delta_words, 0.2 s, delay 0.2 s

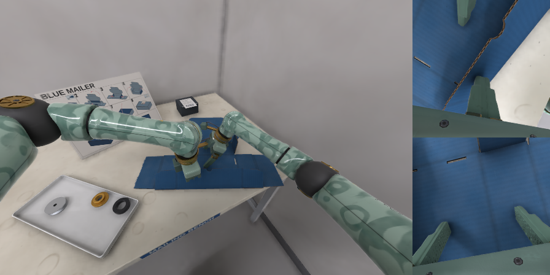R 0 480 412, -48 88 -1, -3 0 100, 99. L -59 440 281, -2 100 9, 37 9 -92, 0. Base. Head 0 42. Camera 498, 0 67 74, 100 0 0

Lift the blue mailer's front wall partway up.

R right 1 down 17 near 2 tipright 1 open 1 L left 18 up 11 near 26 tipaway 2 cw 13 tipright 1 B500500500
